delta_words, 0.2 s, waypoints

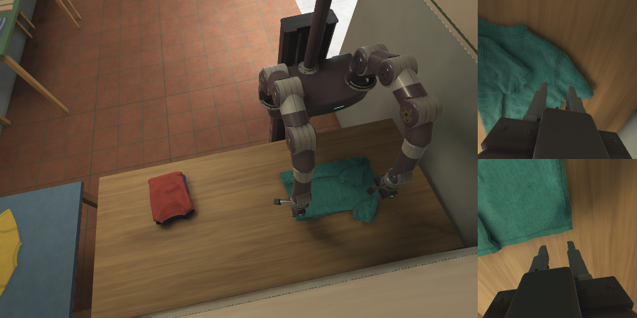R 172 1194 304, 0 100 1, 13 1 -99, 36. L 545 1166 368, 0 100 0, 19 0 -98, 36. Base. Camera 2073, -7 90 44, 100 7 0

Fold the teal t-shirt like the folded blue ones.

R right 10 down 5 near 2 ccw 1 L left 6 down 11 near 31 tipaway 0 B500500500
